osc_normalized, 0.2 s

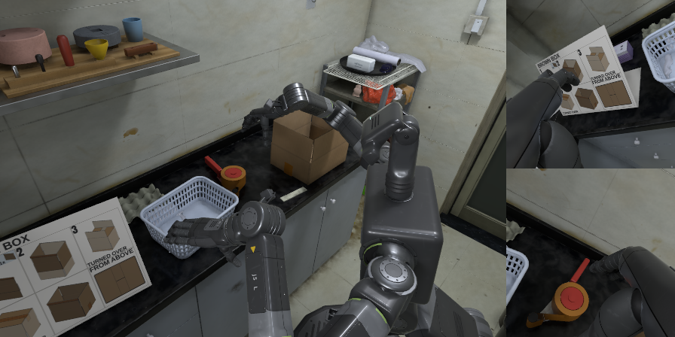R 520 -278 303, 20 16 -97, 88 -47 10, 96, tips 15 -12 123, 21 101 126, 4 107 125, -12 107 122, -28 104 102. L 470 263 302, 21 0 -98, -97 9 -21, 96, tips 16 36 106, 21 -129 107, 4 -131 108, -12 -131 105, -31 -125 83. Base. Camera 213 729 934, 24 -77 -60, -95 -30 2

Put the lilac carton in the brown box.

[-0.004, -0.001, 0.002, 0.000, 0.000, 0.000, -1.00, 0.000, 0.000, 0.000, 0.000, 0.000, 0.000, 0.000, 0.000, 0.000, 0.000, 0.000, 0.000, 0.000, 0.000, 0.000, -0.004, -0.001, 0.002, 0.000, 0.000, 0.000, -1.00, 0.000, 0.000, 0.000, 0.000, 0.000, 0.000, 0.000, 0.000, 0.000, 0.000, 0.000, 0.000, 0.000, 0.000, 0.000, 0.031, 0.117, 0.044]
